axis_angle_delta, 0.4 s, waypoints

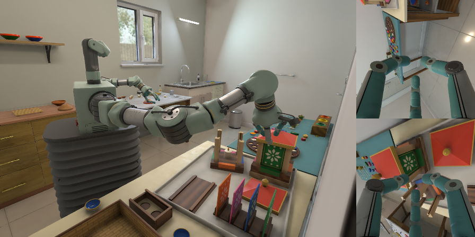R 560 -601 261, 52 14 -84, -80 42 -43, 28, tips 0 -22 146, 19 11 147, -19 11 147. L 479 358 221, 44 -70 -57, -66 17 -73, 32, tips 0 19 146, 17 -10 146, -29 -17 146. Base. Camera -38 -1010 521, 44 85 -30, 89 -46 1

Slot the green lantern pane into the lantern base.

right position: -8.3 -8.8 -6.2; rotation: 0.47 0.39 -0.79 30.1; gripper: 2.8; index: 0.0 0.1 0.0; middle: 0.0 0.1 0.0
left gripper: 3.3; thumb: 0.0 -0.1 0.0; index: 0.0 0.0 0.0; middle: 0.0 -0.1 0.0
